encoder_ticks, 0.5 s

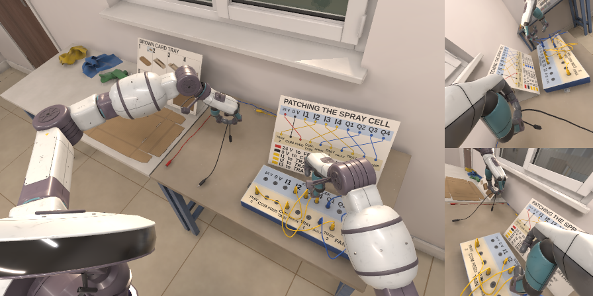R joints 69 46 -34 114 66 -77 14, 692 -156 200, -9 15 -98, 82 58 1, 20, tips 24 30 133, 25 86 135, 9 55 93. L joints 108 55 -81 96 93 -54 -29, 793 221 215, 13 6 -99, -43 90 0, 0, tips 24 -49 134, 28 -65 136, 9 -55 81. Torso joints 422. Base. Camera 165 -299 1084, 46 43 -78, 54 -83 -14
2833,2569,1661,3343,2800,1177,2208,20,24,30,133,25,86,135,9,55,93,3276,2672,1128,3144,3111,1431,1713,0,24,-49,134,28,-65,136,9,-55,81,422,0,0,2048

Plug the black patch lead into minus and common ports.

2808,2539,1648,3389,2744,1169,2334,20,24,31,133,25,86,135,9,55,92,3360,2713,1167,3220,3155,1333,1784,0,25,-55,131,29,-60,133,9,-56,79,421,0,0,2048
